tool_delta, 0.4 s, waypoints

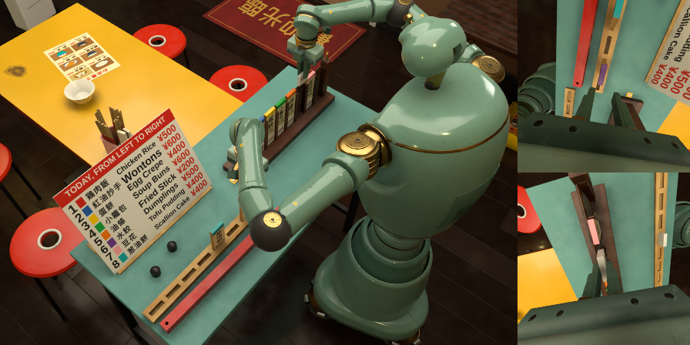R 152 1083 1212, 1 100 0, 78 -1 -63, 11. L -26 1136 812, 0 100 0, -78 0 63, 31. Base. Camera 2119, 0 80 60, 100 -1 0

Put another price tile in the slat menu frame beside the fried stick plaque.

R501494502501500500489 L521496527500500500500 B500500500
